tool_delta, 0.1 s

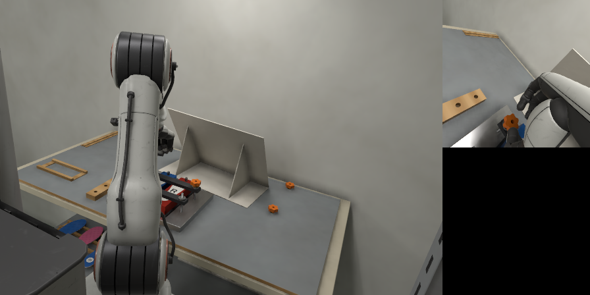R -198 572 1116, 0 100 3, 0 -3 100, 24, tips 24 35 155, 24 98 157, 9 62 105, -14 57 94, -30 55 84. Base. Camera 683, 4 39 92, 99 -11 0

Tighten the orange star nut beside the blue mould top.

R501499502500500500499t500501500i500499500m500500500r500501499l500500500 B500500500
